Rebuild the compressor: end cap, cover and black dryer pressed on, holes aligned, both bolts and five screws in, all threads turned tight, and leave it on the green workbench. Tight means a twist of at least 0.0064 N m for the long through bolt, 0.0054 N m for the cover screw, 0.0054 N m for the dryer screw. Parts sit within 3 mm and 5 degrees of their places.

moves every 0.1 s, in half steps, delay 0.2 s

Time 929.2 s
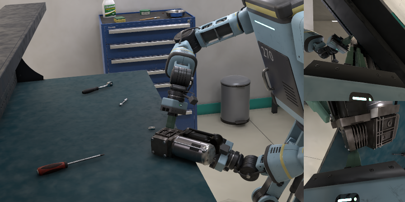C521 R508672613475591466448458426000e533608706 L531677606412463528462523411008e640661560

L498496499581530478500
L499496502598540472500
L502498504594540475500
L502498501560524485500
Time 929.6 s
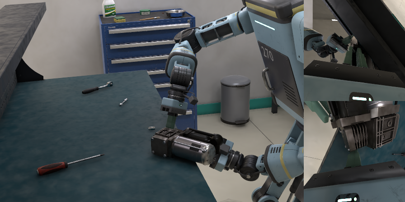C521 R508672613475591466448458426000e533608706 L531677607411463527456548424013e639661557

L500500500516506496486
L499502497462484510500
L499502497419466522500
L498502496402460528500
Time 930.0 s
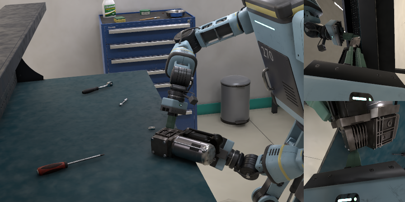C521 R508672613475591466448458426000e533608706 L532677607411463527454578458008e637661554

L498502496406462525500
L499500497441474516500
L500500500484490504510
L500498500537514489505
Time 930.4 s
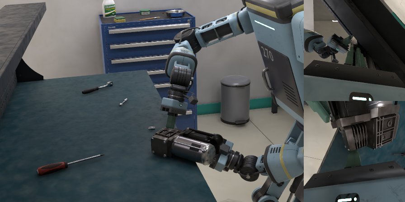C521 R508672613475591466448458426000e533608706 L531677606412463529461523411008e640661560

L500496500581532478500e483502466
L498496499597540474500
L501500503594540475500
L502500504561526483500
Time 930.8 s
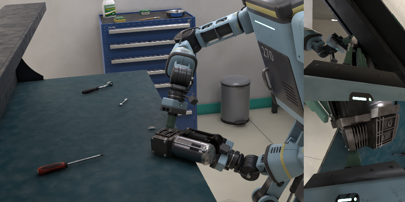C521 R508672613475591466448458426000e533608706 L532677607411463528455556431013e637661554

L500500500515506495486
L499500497462484510500
L499502497421466523500
L499502497402458528500
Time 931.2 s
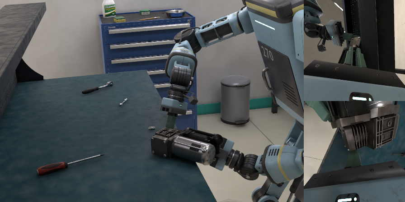C521 R508672613475591466448458426000e533608706 L532677607411463528454578457008e636661553

L499502497406460525500
L499502497441474516500
L498500499484492504510
L500498500537514489505
